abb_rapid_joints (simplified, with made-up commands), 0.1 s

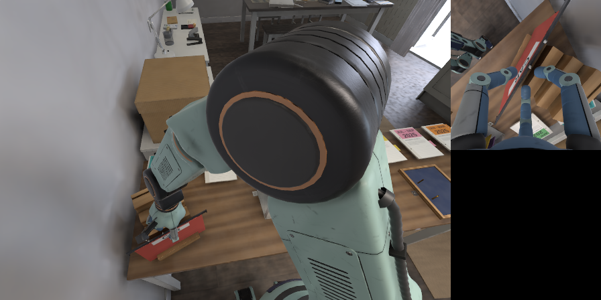R joints -44 24 120 14 27 10, 268 340 927, -7 19 -98, 93 37 0, 32, tips 0 -24 147, 21 12 147, -21 12 147. Torso joints 291. Base. Camera 47 198 1538, 63 -10 -77, -16 -99 0
MoveAbsJ [-44.1,23.6,120.2,13.9,27.3,9.9], v10, fine, tool0;
g_MoveTo 32.5;
Set_thumb [0.0,-24.3,146.8];
Set_index [20.9,12.2,146.8];
Set_middle [-20.9,12.1,146.7];
Set_torso [291.4];
Set_base [0.0,0.0,0.0];

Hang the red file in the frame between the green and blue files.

MoveAbsJ [-43.9,25.7,120.6,15.2,24.8,8.3], v150, fine, tool0;
g_MoveTo 32.6;
Set_thumb [0.0,-24.3,146.9];
Set_index [21.1,12.1,146.7];
Set_middle [-20.7,12.2,147.0];
Set_base [-0.1,0.0,0.0];
